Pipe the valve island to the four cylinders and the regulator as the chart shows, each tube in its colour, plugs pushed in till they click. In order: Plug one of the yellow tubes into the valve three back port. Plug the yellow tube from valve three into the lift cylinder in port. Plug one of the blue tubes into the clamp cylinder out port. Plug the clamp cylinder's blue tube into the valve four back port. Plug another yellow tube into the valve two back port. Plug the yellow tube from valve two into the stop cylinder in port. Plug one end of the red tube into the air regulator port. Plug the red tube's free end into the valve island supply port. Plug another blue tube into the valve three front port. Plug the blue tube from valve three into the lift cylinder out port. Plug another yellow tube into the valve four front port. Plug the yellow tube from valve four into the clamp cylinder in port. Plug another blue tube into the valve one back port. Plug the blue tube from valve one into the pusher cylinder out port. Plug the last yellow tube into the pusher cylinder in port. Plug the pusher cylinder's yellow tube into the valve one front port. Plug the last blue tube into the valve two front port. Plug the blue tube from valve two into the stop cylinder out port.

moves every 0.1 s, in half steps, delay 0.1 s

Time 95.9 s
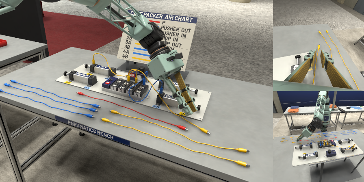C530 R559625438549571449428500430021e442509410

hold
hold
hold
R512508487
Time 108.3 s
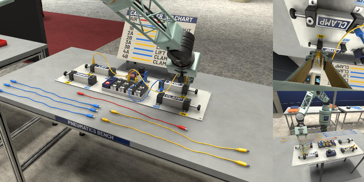C530 R566621494529570565409500541012e456499385

R501514499
R501516499
R500518500
R500518500
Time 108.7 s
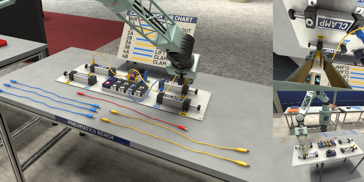C530 R566622494529570566409499541012e457500385

R500522500
R500526497
R500526497
hold
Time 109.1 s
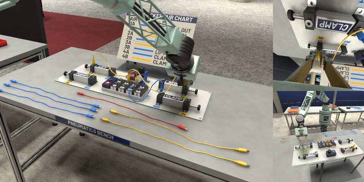C530 R566624494529569566409500540012e457501385

hold
R500506500
R500498500
R501496499
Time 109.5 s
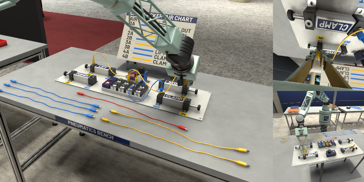C530 R566623494529570565409500541012e457501386

R501496499
hold
hold
hold
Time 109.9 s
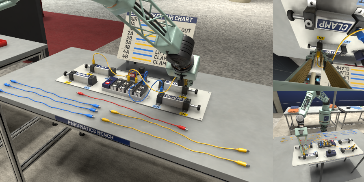C530 R566623494528571565409499541012e457501386

R501498499501502499510
R501498499501502499509
R501498499500500500500
hold
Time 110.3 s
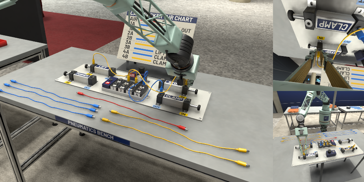C530 R566623493529570565409500541022e457500386

R500502500
hold
hold
hold
R495488487
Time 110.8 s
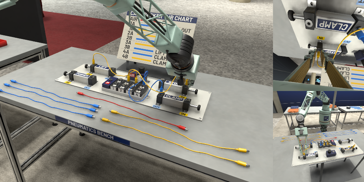C530 R566623494529570565409500541021e457500386

R489472474
R483454460
R477450454499502504500
R464444451495508514500
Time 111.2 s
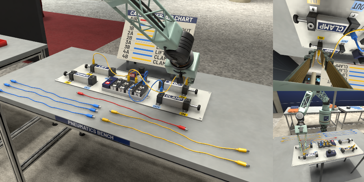C530 R563616487530570565409500542021e454488381

R451440447490514523500
R436448455487518529500
R426462465486520533500
R421482479484522535500
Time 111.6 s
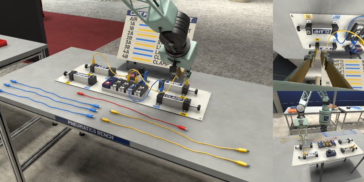C530 R552605477526577559416488553021e446471377

R419494491484522535500
R422502499484520532500
R427506503486520533500
R429506506486520533500
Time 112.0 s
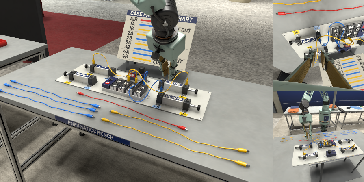C530 R536603475517586548430476567021e439464380

R431508504486520533500
R432508503486520533500
R436506504486520533500
R438508505487520532500
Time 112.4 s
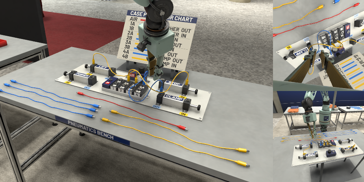C530 R521604476503592539448468579021e437465384

R436508504489522533500
R438508505489522533500
R439508504489520533500
R439508504489520533500
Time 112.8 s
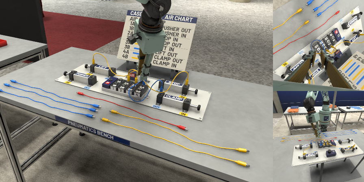C530 R508606477489594532470466589021e436467388

R439506504489520533500
R439508504489520533500
R439510504489522533500
R439510504489522533500
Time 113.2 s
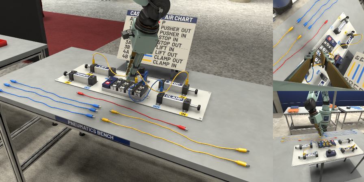C530 R495607478473592528492469595021e437471391

R436510504490520532500
R435510503490520532500
R435512503490522534500
R432516503490522534500
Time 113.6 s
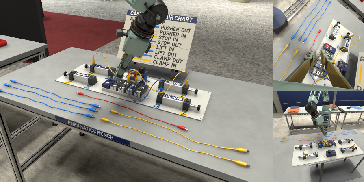C530 R481609478458587527514477596021e438475393

R429520503490520534500
R428528504490520532500
R432536506491520530500
R442540507493516526500
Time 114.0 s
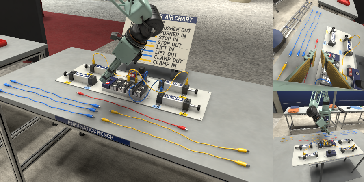C530 R466614479444578528534490594021e439479395

R454540506494514521500
R465538506495510517500
R473532503498506511500
R480528504
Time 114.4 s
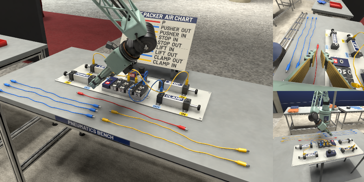C530 R457622480437571531543499590021e441485398

R485520502
R492510500
hold
hold
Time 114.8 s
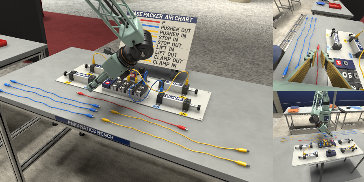C530 R454625481436570531543500590021e441486399

hold
hold
R485508508
R467516516
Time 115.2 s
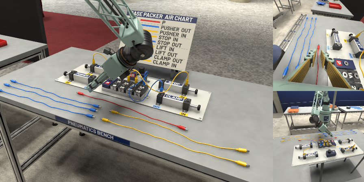C530 R453626481436570531544500590021e440486399

R453524522
R449524523
R450528522499498499500
R461526519
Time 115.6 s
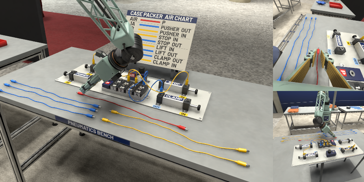C530 R442631486436571530543500590021e436487405

R475524512500500500500
R487520505
R494512500
hold
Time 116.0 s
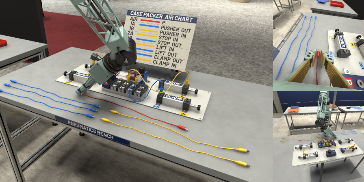C530 R439636488436571530543500590021e435489407

R500500500
hold
R501500501500500500490
R500500500500500500479
R500500500
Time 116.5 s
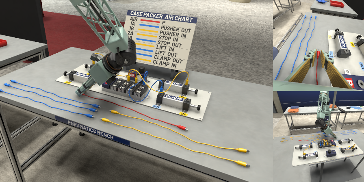C530 R439636488436571530543500590014e435489407

hold
hold
hold
R504482498
R510464498
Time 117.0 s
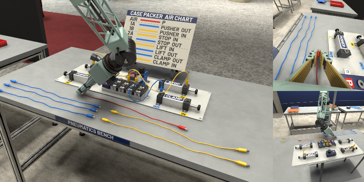C530 R439635488436571530543500590012e435488407

R515444495500496492500
R521434495499492486500
R529426492498490476500
R538430491499486469500
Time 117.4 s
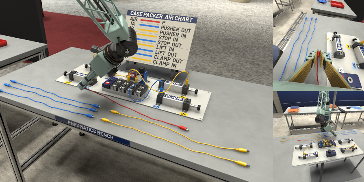C530 R443623487440575529540496592012e430476403

R539438490497484465500
R541450491498484463500
R541458491498484463500
R544464491498486463500
